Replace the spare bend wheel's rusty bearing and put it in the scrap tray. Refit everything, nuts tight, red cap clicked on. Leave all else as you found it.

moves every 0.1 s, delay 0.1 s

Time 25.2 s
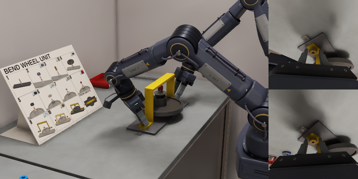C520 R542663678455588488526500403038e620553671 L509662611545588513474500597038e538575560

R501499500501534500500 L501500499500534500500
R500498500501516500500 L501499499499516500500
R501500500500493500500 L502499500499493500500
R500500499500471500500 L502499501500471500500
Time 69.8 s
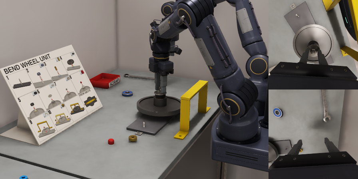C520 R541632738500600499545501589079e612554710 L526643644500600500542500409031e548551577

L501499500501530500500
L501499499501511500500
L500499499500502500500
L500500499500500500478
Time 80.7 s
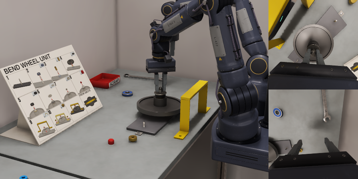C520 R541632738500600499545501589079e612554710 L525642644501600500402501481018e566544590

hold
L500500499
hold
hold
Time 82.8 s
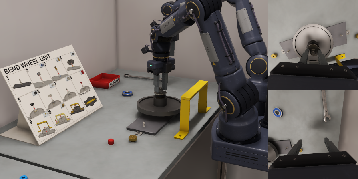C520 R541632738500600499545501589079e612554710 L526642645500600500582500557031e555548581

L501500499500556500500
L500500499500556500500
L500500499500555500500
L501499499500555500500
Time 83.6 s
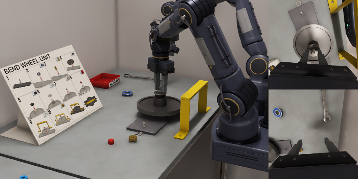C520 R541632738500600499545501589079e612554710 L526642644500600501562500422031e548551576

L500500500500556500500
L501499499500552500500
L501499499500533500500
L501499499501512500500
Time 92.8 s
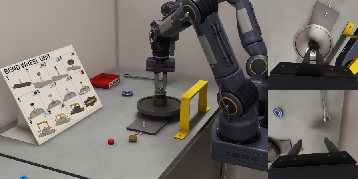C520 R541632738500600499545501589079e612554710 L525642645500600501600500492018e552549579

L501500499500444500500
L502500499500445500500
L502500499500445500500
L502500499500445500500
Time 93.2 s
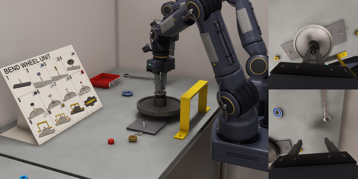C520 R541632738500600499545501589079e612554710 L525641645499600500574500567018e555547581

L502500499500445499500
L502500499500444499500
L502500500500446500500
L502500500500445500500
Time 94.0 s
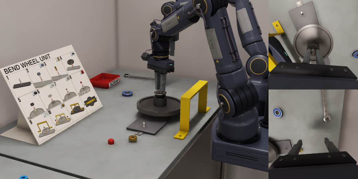C520 R541632737500600499545501589079e612554710 L525641644500600499438501578018e561545586

L501500500500445500500
L501500500500444500500
L501500500500449500500
L501498500500467500500
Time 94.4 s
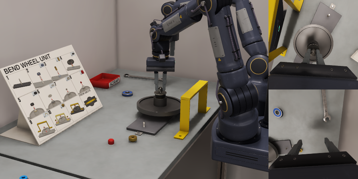C520 R541632737500600499545501589079e612554710 L525641644500600500400500500018e565544589

L501496500
hold
L500497500
hold
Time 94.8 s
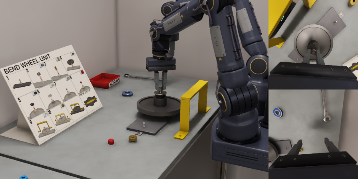C520 R541632738500600499545501589079e612554710 L526640644501600500402501480018e566544589

hold
R498500484 L500486499
R496500468 L499475498500502500500
R494499453 L491478494501510500500
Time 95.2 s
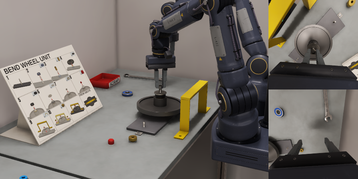C520 R540632733500600499545501589079e612554709 L525637644501600499402501480018e567544589

R492499447 L483492488501519500500
R491499442 L471508481500531500500
R492500442500500500497 L463519476500540500500
R492500444 L460525474500543500500
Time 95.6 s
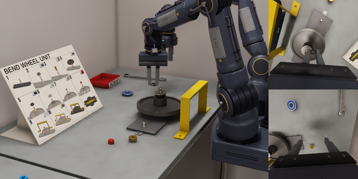C520 R536632711500600500545500589079e611551704 L516636639501600500401501515018e564544585

R492500443 L459526473500545501500
R492500443 L459526473500546501500
R492500442500500500500 L459525473500546501500
R492500443 L459525474500546500500
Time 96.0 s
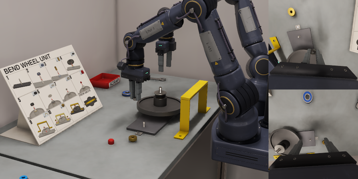C520 R533633687500600500545500589076e608550698 L498647628500600499431501572018e553549586

R492499443 L459525474500546500500
R492499443 L459525474500545501500
R492500444 L463525476500542501500
R492501446 L474526483500530501500
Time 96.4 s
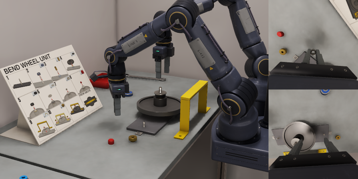C520 R529633663500600500545500589076e600550690 L480658617500600499489501599018e539556584

R493504450 L487527491500516501500
R496516465 L496521498500507501500
R499527482 L501514500
R500527494 L502507501
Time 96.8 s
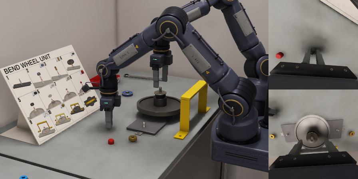C520 R526638645500600500545500589076e592552680 L475668613499600499512501599018e531563583

R501519499500500501464 L502503500500500500523
R501509501
hold
hold
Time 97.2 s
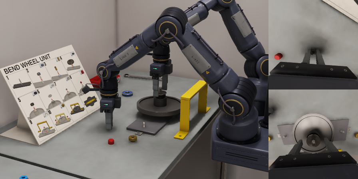C520 R525645644499600500545500589074e589554679 L475669613499600499512501599025e530563583

R502499500
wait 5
R501500501
hold
hold
R502485501 L501485502
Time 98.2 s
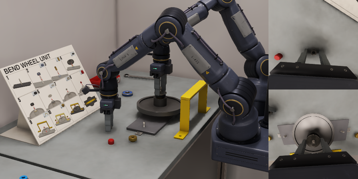C520 R525644644499600500545500589050e589554679 L475669613499600499512501599041e530564583

R502471502 L501468502
R502466505 L501453500
R503474512 L502447500
R504490526 L506444504
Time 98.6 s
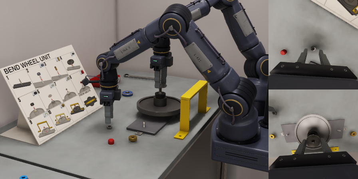C520 R526637645499600500545500589050e592552680 L475661614499600499512501599041e535560581

R506507539 L513448508499502500529
R507516548 L525457515499505500500
R508519551 L536467522500507500500
R508519551 L544482527500508499500
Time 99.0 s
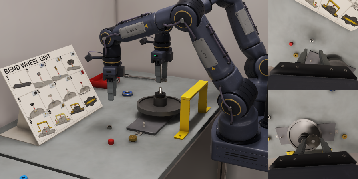C520 R527636660499600500545500589050e597551687 L480637617499600499516501599042e544553578

R507519551 L547492529500509499500
R507519552 L549498530500509500500
R507518550e504506522 L548499529500509500500
R508519552 L550499530500510499500
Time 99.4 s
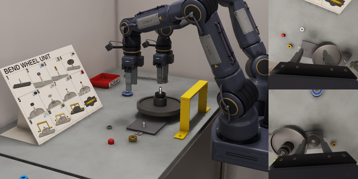C520 R530644679500600500545500589050e600552695 L496632627499600499526501597070e553549577

R507520550 L548500529500509499500
R506525544 L545504527500508499500
R505531535 L538510523501507499500
R504535521 L526523515501505500500
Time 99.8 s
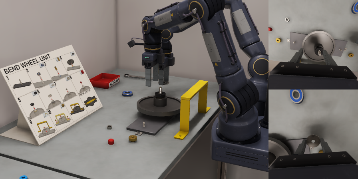C520 R533654702499600500545500589050e601555704 L519633641499600499540501592070e557547578

R502534506 L513534507
R500525500 L504531501500501500500
R500515499 L501520499500500499464
R501507499 L501509499
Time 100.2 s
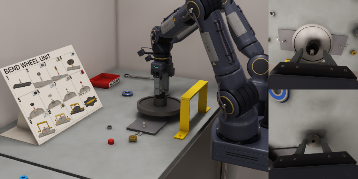C520 R534668708500600500545500589050e595560707 L526645645499600499544501590070e555547583

R501503499500500500523
hold
hold
hold
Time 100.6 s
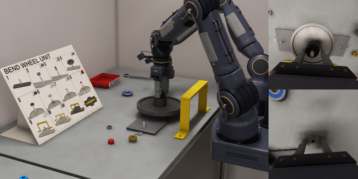C520 R534670708499600500545500589054e594561707 L526647645500600499544501590048e554548584

hold
hold
hold
hold
R502486500 L501484502
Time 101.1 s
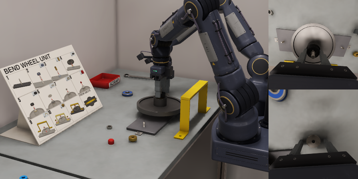C520 R533670708500600500545500589072e594561707 L526647644500600499544501590043e554548584

R502471500 L501469502
R501456499 L500460500
R500449498 L497464494
R499447493 L488482485
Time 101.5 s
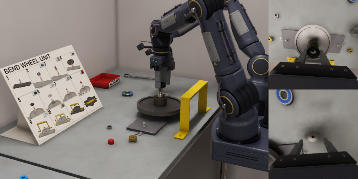C520 R534657708499600500545500589073e599557706 L525635645500600500544500590043e557547580

R499449487500500500508 L479502476
R497458473 L471515467
R496468461 L468520463
R495481452 L466522460
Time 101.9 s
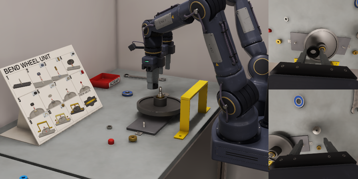C520 R533637700499600500545500589073e607552702 L516636634500600500544500590043e557547576

R495491448 L467523461
R494498446 L467523461499500501500
R494500447 L468522462
R495499446 L466522461
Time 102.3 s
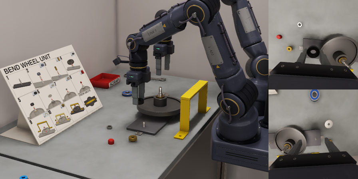C520 R530634678499600500545500589081e604550695 L501646618500600499544501590043e553549573

R495499446 L467522462
R495500446 L469523463
R495503448 L473525468
R496515458 L483529481
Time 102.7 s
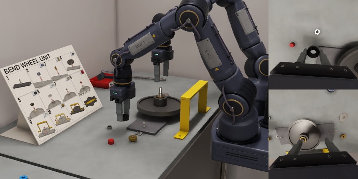C520 R527634658500600500545500589081e597551686 L489655604500600499544501590043e545553572

R497529468 L493532492
R499539484 L500525499
R501540494 L502515501
R502531500 L502507501
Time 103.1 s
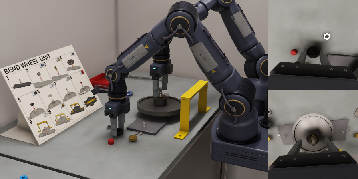C520 R525647644500600501545500589081e589554679 L484668598500600499544501590043e538557573

R501520501
R501509501500500500500 L501501500
hold
hold
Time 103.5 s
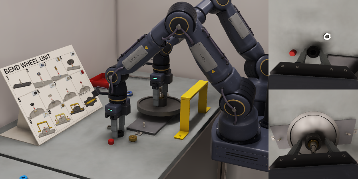C520 R526654644500600500545500589081e585557678 L484669599500600499544501590043e537558574

R500499500500500500464 L501501500500500500523
hold
R501499500
hold
L501499500
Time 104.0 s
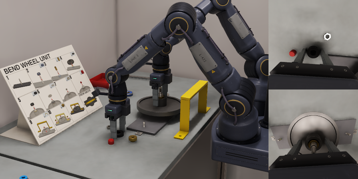C520 R525654644500600500545500589081e585557678 L484669599500600499544501590054e537558574

hold
hold
hold
hold
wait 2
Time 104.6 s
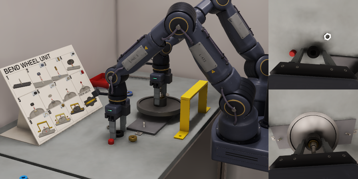C520 R526654644500600500545500589053e585557678 L484669599500600499544501590066e537558574

hold
L501499501
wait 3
R501484500e505498506 L501485500
R501467500e511494507 L501470500
R501449500 L502455501
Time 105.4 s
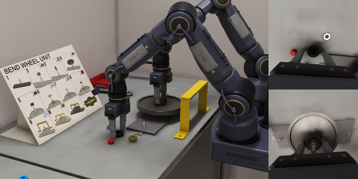C520 R525651644501600501545499589053e585557679 L483666598500600499544501590066e538558573

R502442500 L503450502
R502443502 L504446504
R503451507 L508447508
R509472521 L516456516
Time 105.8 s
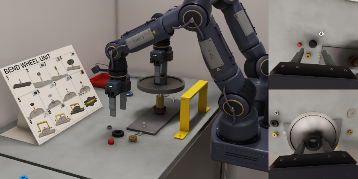C520 R526629645500600500545499589053e592552680 L485644600499600499544501590066e547552569

R514490535 L524465526
R519503546 L532478534
R521506551 L536488539500501500492
R522507553 L538496540
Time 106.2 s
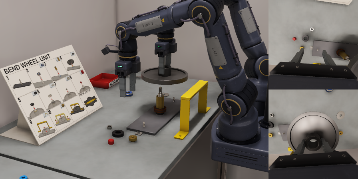C520 R532627660500600500545500589053e601549687 L495632611499600499544501590066e555548568

R521507551 L537499539
R521507553 L537500540
R522507552 L537500540
R522507553 L538500541
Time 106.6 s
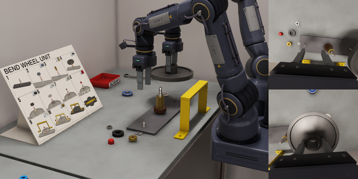C520 R540631682500600500545500589053e612548695 L510631628499600499545501589058e558547571

R522507551 L536503538
R521507552 L529516531
R520507551 L521530522
R521507551 L512539511
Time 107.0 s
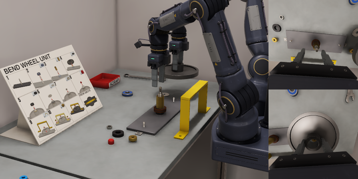C520 R549636705500600500545500589053e621547700 L524636643499600499545501589058e557547578

R521508550 L505540503
R521509550 L501531499
R520513548 L501520499501500500464
R515525537
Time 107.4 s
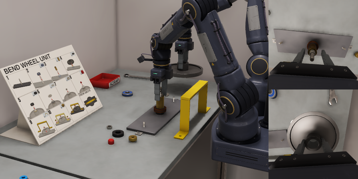C520 R558641726500600500545500589053e625548703 L526651645500600499545501589058e553549585

R511538524 L500502498
R505542509
R502538502
R500525498
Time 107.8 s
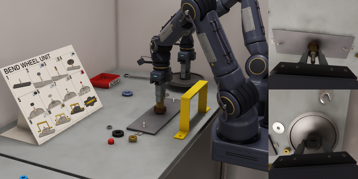C520 R562658736500600500545500589053e620552709 L526652644500600499545501589032e552549586

R501513498
R500504498
R500503498500500500523
hold
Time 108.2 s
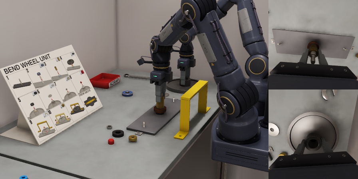C520 R562664736500600500545500589054e616554711 L526652644499600499545501589031e552549586

hold
hold
hold
hold
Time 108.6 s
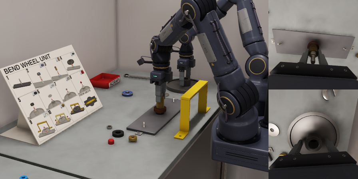C520 R562664735500600500545500589076e616554711 L526652644499600499545501589031e552549586

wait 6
R501485499 L502485501
R500471498 L501469501
R498466491501497502500 L501454501
R495473482502492504500 L501448500
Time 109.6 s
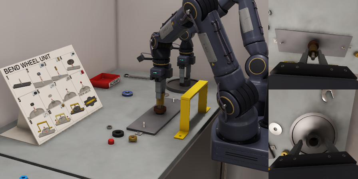C520 R561661735500600500545500589076e619552709 L526649644500600499545501589031e554548583

R488484468503486506500 L500448499
R483495457503481509500 L498453494
R480500449502478510500 L492469481
R481500448502478511500 L487487467
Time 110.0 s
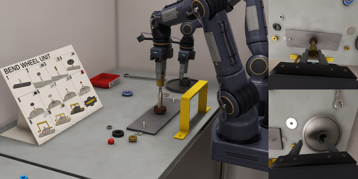C520 R557651723491600503528499596076e625549704 L525626644499600500545501589031e559546576

R481500448501479511500 L482499457
R481500447500478512500 L479502451
R480500449498478511500 L478503450
R480500449498477511500 L478503450
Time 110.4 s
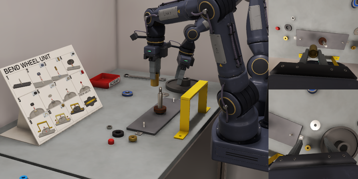C520 R549652704477597501500499600076e626548702 L519624630500600500545500589031e563545567

R481501449497478511500 L479504451
R481501448496478511500 L479503452
R481500449495478510500 L483502460
R481500450494478510500 L487501470
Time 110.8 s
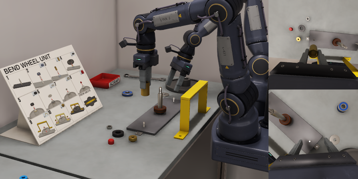C520 R539652679462591485463500593076e620549703 L508626606500600500545500589031e567546560

R481500451493478510500 L494500483
R480500449493478510500
R480500450492478509500 L501499500
R482503454492480507500
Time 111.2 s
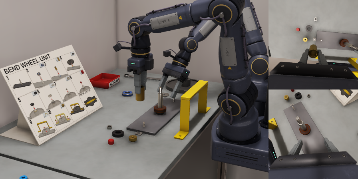C520 R531652658458583465436500577076e609554708 L505627598500600500545500589031e568546558

R487511467494486505500
R493519480496491503500
R498520492
R500516499499499500465
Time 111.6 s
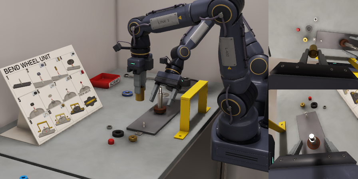C520 R525657643461577449420500560076e595564714 L504627598500600500545501589031e568546558

R501509500
R501503501
hold
hold
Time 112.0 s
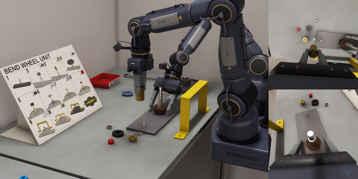C520 R524662643462576448420501560076e592567714 L504627598500600500545501589031e568546558

hold
hold
hold
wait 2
R501484499
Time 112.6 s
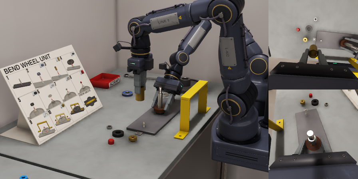C520 R524662643462576448420501560050e592567714 L504627598500600500545501589031e568546558

R501468499
R502453499
R501446499
R501445500
